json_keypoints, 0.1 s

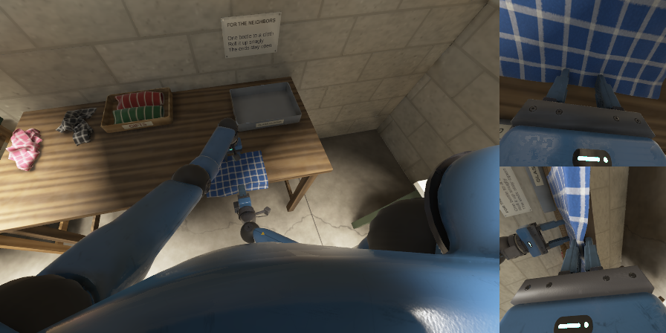R 431 -42 6, 93 0 -37, -37 0 -93, 13. L 602 -26 14, 0 0 -100, 0 100 0, 50. Base. Camera 93 -13 836, 47 -9 -88, -19 -98 0
{"right": {"points": [319.8, -41.4, 50.7, 437.4, -41.6, 21.7, 425.1, -41.5, -9.1]}, "left": {"points": [601.6, -25.9, 134.1, 601.7, 9.1, 14.2, 601.6, -60.5, 14.1]}, "base": [0.0, 0.0, 0.000]}

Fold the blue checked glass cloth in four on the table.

{"right": {"points": [320.1, -41.5, 50.3, 436.9, -41.5, 19.2, 426.5, -41.5, -7.0]}, "left": {"points": [601.0, -25.9, 131.8, 600.9, 5.8, 11.9, 600.8, -56.9, 11.7]}, "base": [-0.1, 0.0, 0.000]}
